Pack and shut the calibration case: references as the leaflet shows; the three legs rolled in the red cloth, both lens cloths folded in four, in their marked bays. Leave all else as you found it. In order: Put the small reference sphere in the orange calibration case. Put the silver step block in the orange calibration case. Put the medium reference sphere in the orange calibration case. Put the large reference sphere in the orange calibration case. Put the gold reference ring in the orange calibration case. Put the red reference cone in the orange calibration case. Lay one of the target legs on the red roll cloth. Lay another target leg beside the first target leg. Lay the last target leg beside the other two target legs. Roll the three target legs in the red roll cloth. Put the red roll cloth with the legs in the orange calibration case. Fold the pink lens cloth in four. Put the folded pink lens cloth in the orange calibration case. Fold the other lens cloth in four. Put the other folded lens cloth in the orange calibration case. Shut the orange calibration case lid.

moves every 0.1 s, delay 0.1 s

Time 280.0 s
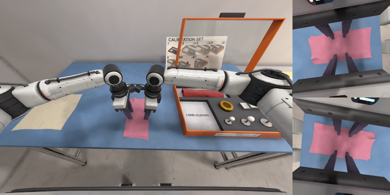C547 R500618325487599501501500600034e581546302 L479618325513599500498500400034e403552293 E500548

L500502500
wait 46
R500502500500500500495 L500502500500500500495
hold
hold
hold
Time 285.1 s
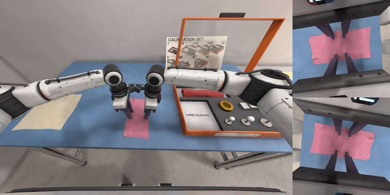C547 R500618325487599501501500600030e581546302 L479618325513599500498500400025e403552293 E500548

R500502500500500500496 L500502500500500500496
hold
R500502500500500500496 L500502500500500500495
hold
hold
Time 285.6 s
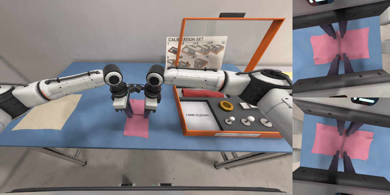C547 R500618325486599501501500600017e581546302 L479618325513599500498500400016e403552293 E500548

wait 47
R500502500500500500495 L500502500500500500496
hold
hold
hold
hold
hold
R501502501500500500497 L500502501500500499497
